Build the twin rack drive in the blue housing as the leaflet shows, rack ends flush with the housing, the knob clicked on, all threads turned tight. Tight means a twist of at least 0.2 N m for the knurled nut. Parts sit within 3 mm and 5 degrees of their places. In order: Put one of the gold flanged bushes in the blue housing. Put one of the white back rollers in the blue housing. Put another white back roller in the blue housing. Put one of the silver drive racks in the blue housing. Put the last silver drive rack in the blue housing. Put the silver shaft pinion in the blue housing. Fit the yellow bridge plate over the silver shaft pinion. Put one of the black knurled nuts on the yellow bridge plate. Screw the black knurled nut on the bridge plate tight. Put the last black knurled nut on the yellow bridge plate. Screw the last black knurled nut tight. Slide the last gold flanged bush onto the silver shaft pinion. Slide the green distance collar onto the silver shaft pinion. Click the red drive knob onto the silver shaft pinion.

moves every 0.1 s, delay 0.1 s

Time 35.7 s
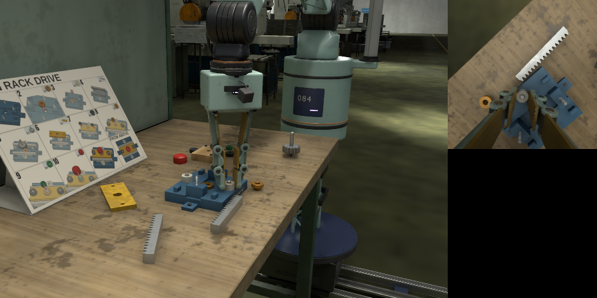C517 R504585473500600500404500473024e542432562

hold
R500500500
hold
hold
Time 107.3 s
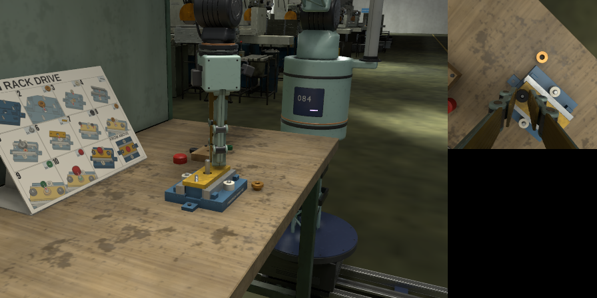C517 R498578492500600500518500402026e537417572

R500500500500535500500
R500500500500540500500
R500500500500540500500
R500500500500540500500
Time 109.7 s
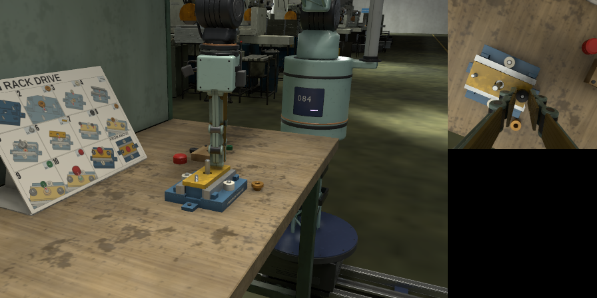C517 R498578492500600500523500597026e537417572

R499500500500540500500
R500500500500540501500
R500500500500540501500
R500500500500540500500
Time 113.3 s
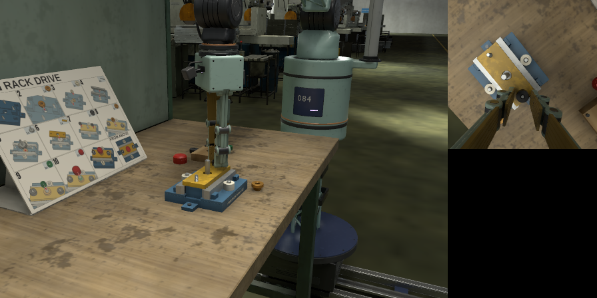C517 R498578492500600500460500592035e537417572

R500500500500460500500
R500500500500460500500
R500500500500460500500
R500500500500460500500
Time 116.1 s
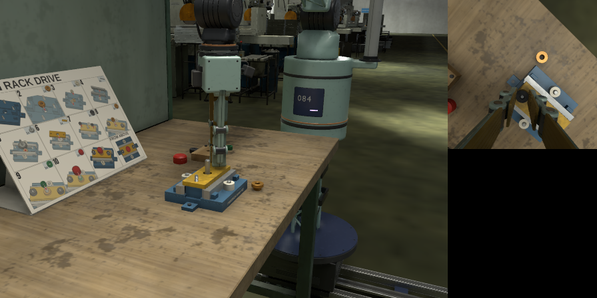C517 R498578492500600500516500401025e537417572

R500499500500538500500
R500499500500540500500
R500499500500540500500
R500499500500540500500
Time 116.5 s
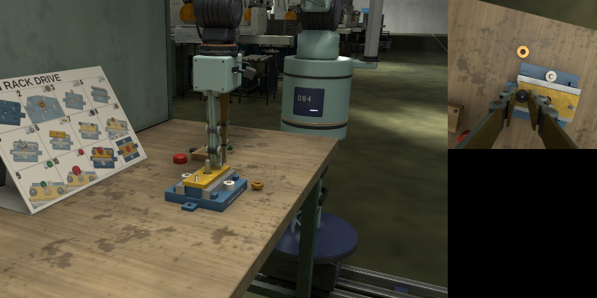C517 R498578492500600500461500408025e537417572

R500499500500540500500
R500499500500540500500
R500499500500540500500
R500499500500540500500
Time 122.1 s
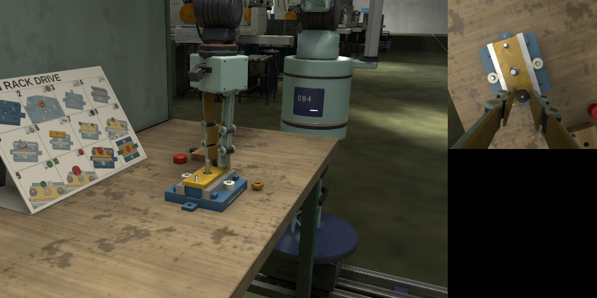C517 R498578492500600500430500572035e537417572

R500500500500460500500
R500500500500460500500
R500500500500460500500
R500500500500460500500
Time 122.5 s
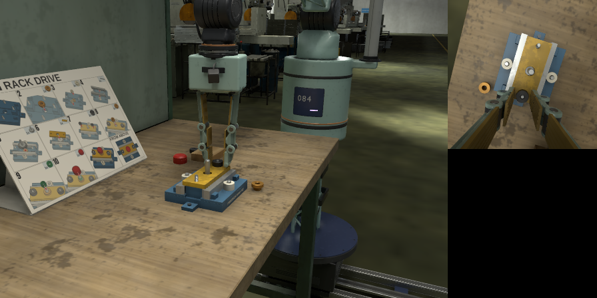C517 R498578492500600500402500519035e537417572

R500500500500461500500
R500500500500460500500
R500500500500460500500
R500500500500460500500
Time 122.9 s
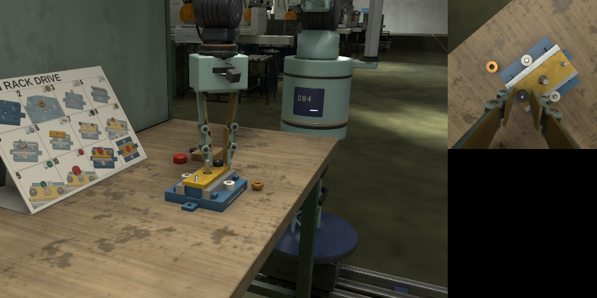C517 R498578492500600500409500459035e537417572

R500500500500460500500
R500500500500460500500
R500500500500460500500
R500500500500460500500
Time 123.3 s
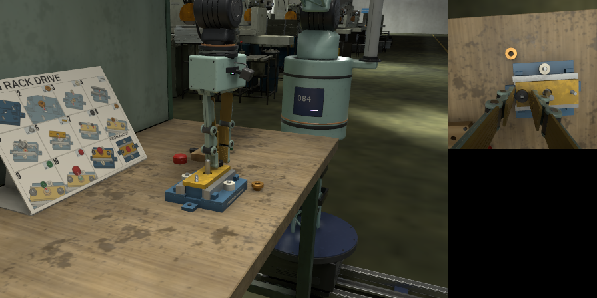C517 R498578492500600500448500415035e537417572

R500500500500460500500
R500500500500460500500
R500500500500464500500
R500500500500479500500
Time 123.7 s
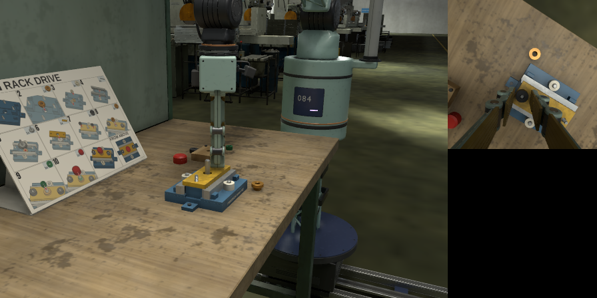C517 R498578492500600500506500400035e537417572

hold
hold
R500500501500500500481
hold
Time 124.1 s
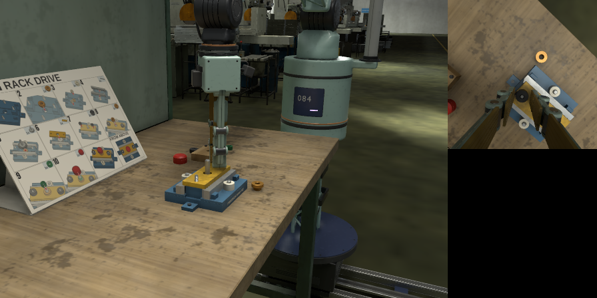C517 R498578492500600500517500402035e537417572

R500500500
hold
hold
R500500500500511500500
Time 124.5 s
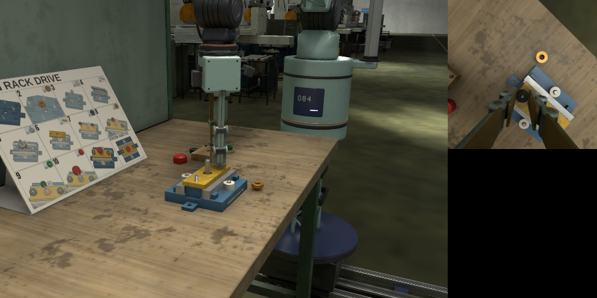C517 R498578492500600500518500402026e537417572

R500500500500527500500
R500500500500537500500
R500500500500540500500
R500500500500540500500
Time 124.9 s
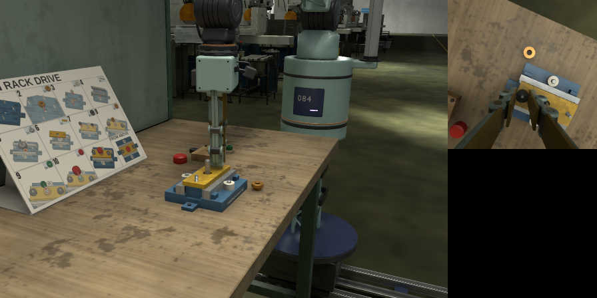C517 R498578492500600500476500403026e537417572

R500500500500539500500
R500500500500539500500
R500500500500540500500
R500500500500495500500
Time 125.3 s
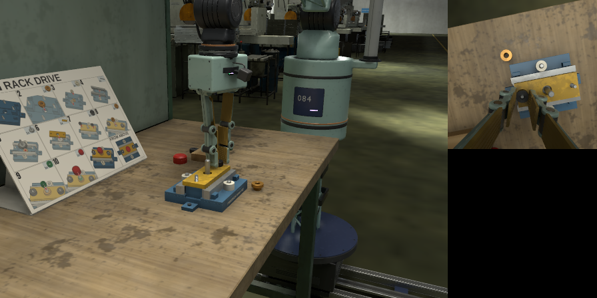C517 R498578492500600500426500433026e537417572

hold
hold
hold
hold
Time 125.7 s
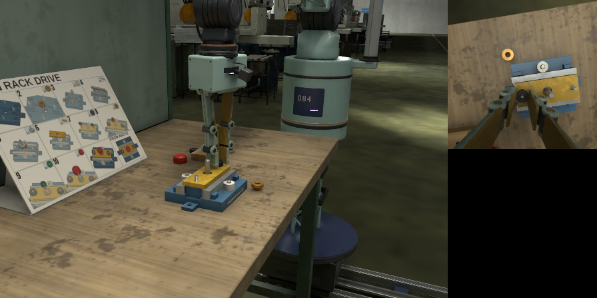C517 R498578492500600500434500425026e537417572

R500500500500517500500
R500500500500534500500
R500500500500540500500
R500500500500539500500
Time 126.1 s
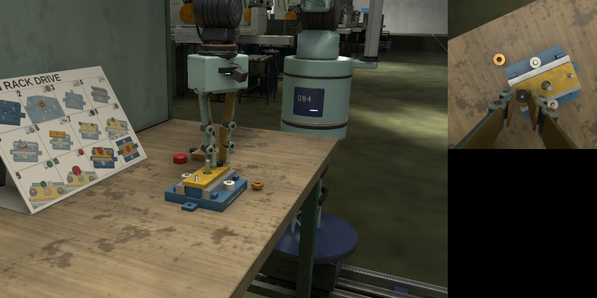C517 R498578492500600500414500450026e537417572

R500500500500540500500
R500500500500540500500
R500500500500540500500
R500500500500540500500
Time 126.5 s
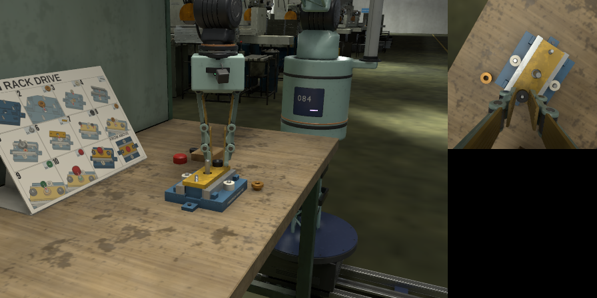C517 R498578492500600500400500507026e537417572

R500500500500540500500
R500500500501540500500
R500500500501540500500
R500500500500540500500
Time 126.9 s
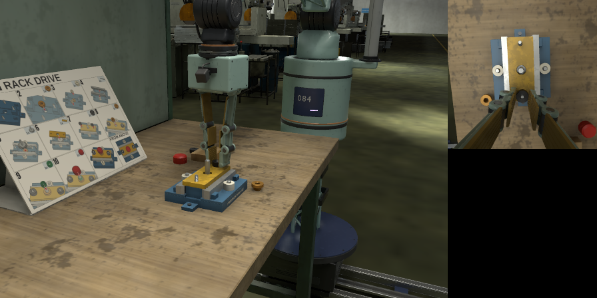C517 R498578492501600501422500563026e537417572

R500500500499540501500
R500500500500539500500
R500500500501539499500
R500500500500540499500
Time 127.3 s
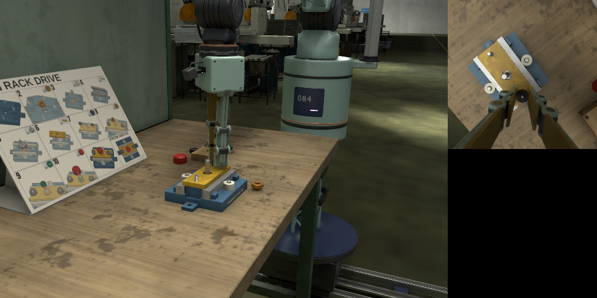C517 R498578492500600500472500596026e537417572

R500500500500540501500
R500500500500538501500
R500500500500529500500
R500500500500519499500
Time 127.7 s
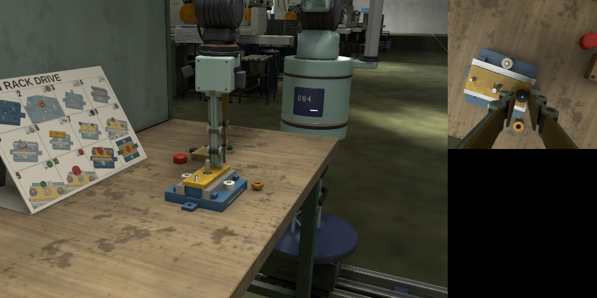C517 R498578492500600500528500596026e537417572

R500500500500514500500
R500500500500513500500
R500500500500513500500
R500500500500515500500
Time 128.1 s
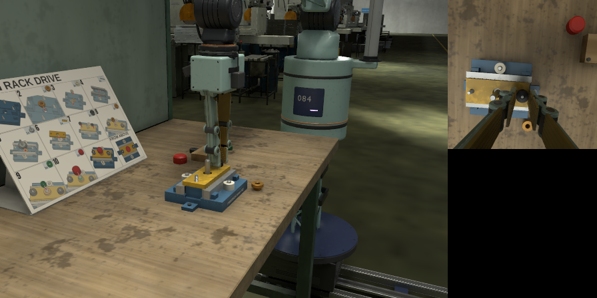C517 R498578492500600500549500587026e537417572

R500500500500525500500
R500500500500535500500
R500500500500539500500
R500500500500538500500
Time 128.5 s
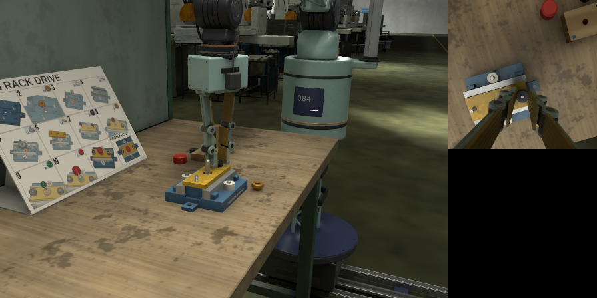C517 R498578492500600500580500560026e537417572

R500500500500530500500
R500500500500486500500
hold
R500500500500485500500
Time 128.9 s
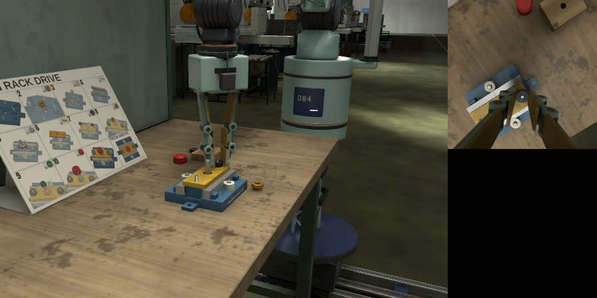C517 R498578492500600500587500548026e537417572

hold
hold
R500500500500508500500
R500500500500516500500
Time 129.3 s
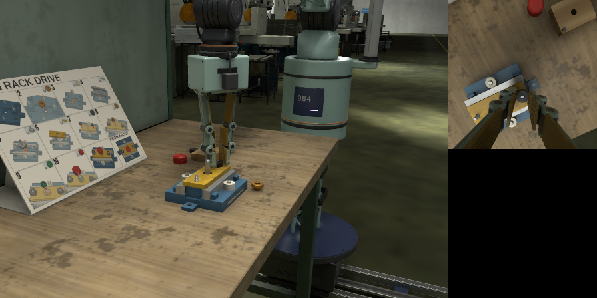C517 R498578492500600500585500552025e537417572

R500500500500520500500
R500500500500521500500
R500500500500520500500
R500500500500520500500
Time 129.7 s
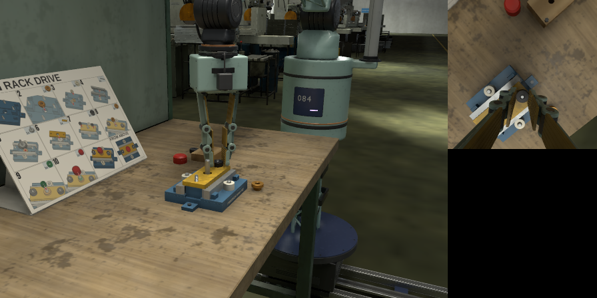C517 R498578492500600500597500525026e537417572

R500500500500520500500
R500500500500519500500
R500500500500512500500
R500500500500505500500
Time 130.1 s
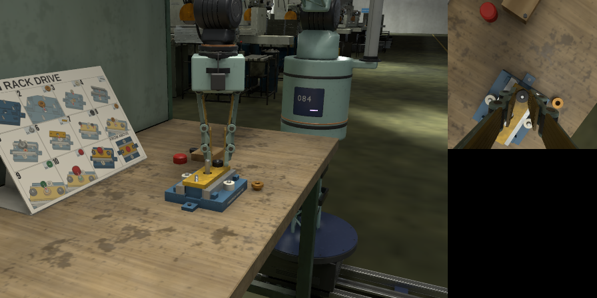C517 R498578492500600500600500499026e537417572

hold
hold
hold
hold
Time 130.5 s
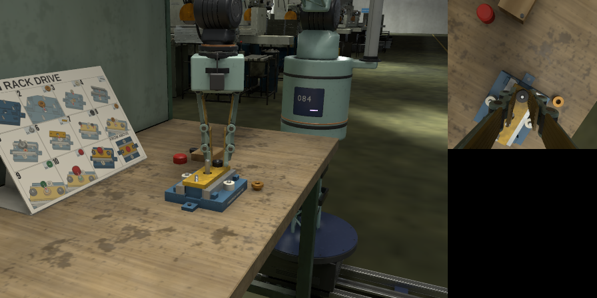C517 R498578492500600500600500497026e537417572

hold
hold
hold
hold
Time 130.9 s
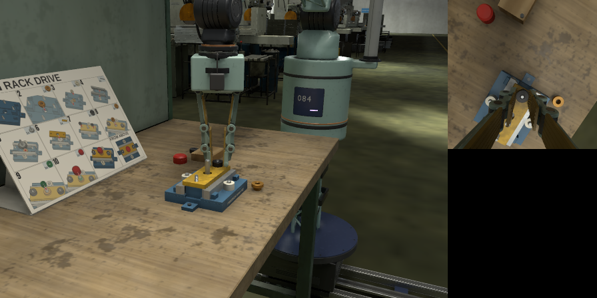C517 R498578492500600500600500497026e537417572

hold
hold
hold
hold
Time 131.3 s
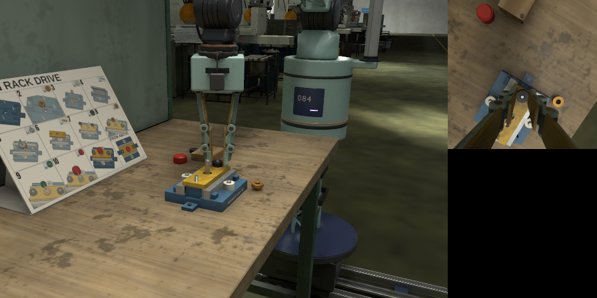C517 R498578492500600500600500497026e537417572

hold
hold
hold
hold
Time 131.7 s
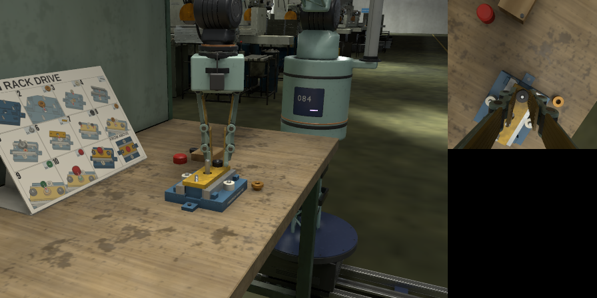C517 R498578492500600500600500497026e537417572

hold
hold
hold
hold
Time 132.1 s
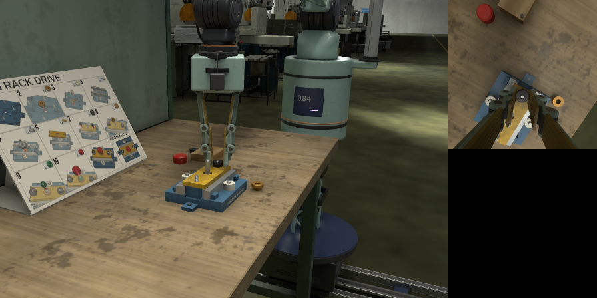C517 R498578492500600500600500497026e537417572

hold
hold
hold
hold
